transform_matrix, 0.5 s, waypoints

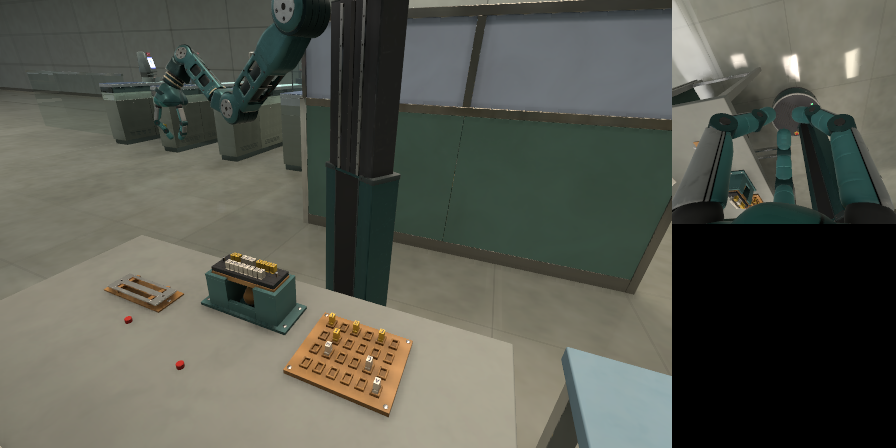R 292 -481 266, 0 0 -100, -98 20 0, 24, tips 0 -20 152, 17 10 152, -17 10 152. Base. Camera 525 756 486, -53 -73 -43, -81 58 2
matrix: -0.199 -0.980 0.004 0.292 -0.980 0.199 0.003 -0.481 -0.004 -0.004 -1.000 0.266; gripper: 0.024; thumb: 0.000 -0.020 0.152; index: 0.017 0.010 0.152; middle: -0.017 0.010 0.152
base: 0.000 0.000 0.000

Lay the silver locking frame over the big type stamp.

matrix: 0.098 -0.995 0.003 0.333 -0.995 -0.098 0.001 -0.398 0.000 -0.003 -1.000 0.234; gripper: 0.086; thumb: 0.000 -0.053 0.152; index: 0.046 0.026 0.153; middle: -0.046 0.026 0.152
